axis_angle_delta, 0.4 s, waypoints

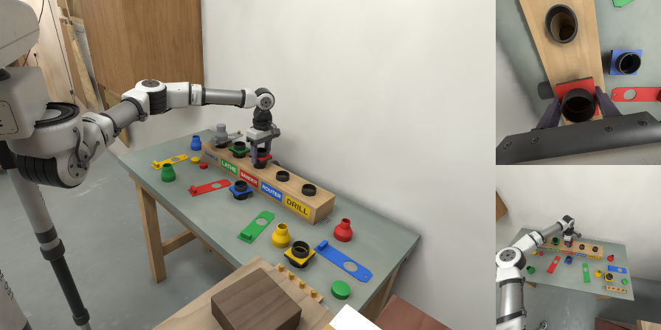R 822 255 108, 0 0 -100, -92 -40 0, 57. Base. Camera 416 -662 640, 32 81 -49, 94 -35 3

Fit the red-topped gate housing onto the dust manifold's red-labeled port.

position: 0.0 0.0 -3.0; rotation: 0.65 -0.64 0.40 0.1; gripper: 4.6
